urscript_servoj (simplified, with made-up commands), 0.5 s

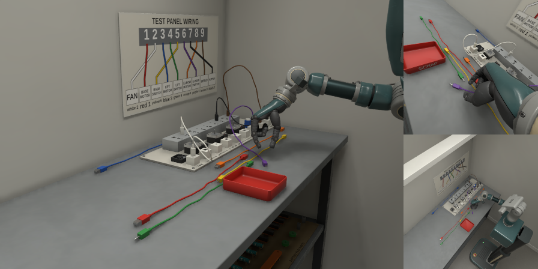R joints 1 39 -8 107 68 -69 -14, 434 -176 54, -20 28 -94, 83 56 -1, 12, tips 15 27 124, 15 66 125, 7 43 74, -10 40 66, -21 39 60. Torso joints 779. Base. Camera 13 854 399, 51 -81 -28, -85 -53 1
servoj([0.0188, 0.6845, -0.1310, 1.8723, 1.1815, -1.2103, -0.2378])
rq_move(222)
set_thumb([0.015, 0.027, 0.124])
set_index([0.015, 0.066, 0.125])
set_middle([0.007, 0.043, 0.074])
set_ring([-0.010, 0.040, 0.066])
set_little([-0.021, 0.039, 0.060])
set_torso([0.779])
set_base([0.000, 0.000, 0.0000])

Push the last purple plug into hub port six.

servoj([0.0242, 0.6374, -0.1246, 1.7678, 1.3134, -1.2240, -0.2738])
rq_move(223)
set_thumb([0.015, 0.028, 0.124])
set_middle([0.007, 0.043, 0.075])
set_ring([-0.010, 0.041, 0.065])
set_little([-0.022, 0.040, 0.059])
set_base([0.000, 0.000, -0.0001])
